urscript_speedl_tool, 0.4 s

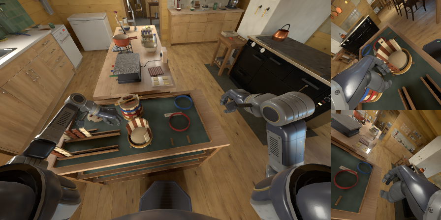R 270 383 321, 0 98 21, 1 -21 98, 23, tips 15 28 124, 24 66 125, 7 66 125, -10 40 66, -22 39 59. L -315 595 363, 0 100 0, -99 0 -17, 22, tips 15 -28 124, 24 -65 125, 6 -65 125, -10 -41 62, -21 -39 56. Base. Head 0 52. Camera 771, 0 78 62, 100 0 0

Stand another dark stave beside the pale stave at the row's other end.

speedl(in_tool([0.001, 0.001, 0.000, 0.00, 0.00, 0.00]), a=5) # right
rq_move(195) # right
set_thumb([0.000, 0.000, 0.000]) # right
set_index([0.000, 0.000, 0.000]) # right
set_middle([0.000, 0.000, 0.000]) # right
set_ring([0.000, 0.000, 0.000]) # right
set_little([0.000, 0.000, 0.000]) # right
speedl(in_tool([-0.033, 0.238, 0.000, 0.00, 0.01, -1.27]), a=5) # left
rq_move(195) # left
set_thumb([0.000, 0.000, 0.000]) # left
set_index([0.000, 0.000, 0.000]) # left
set_middle([0.000, 0.000, 0.000]) # left
set_ring([0.000, 0.001, 0.005]) # left
set_little([-0.001, 0.001, 0.005]) # left
set_base([0.000, 0.000, 0.000])
set_head([0.00, 0.00])
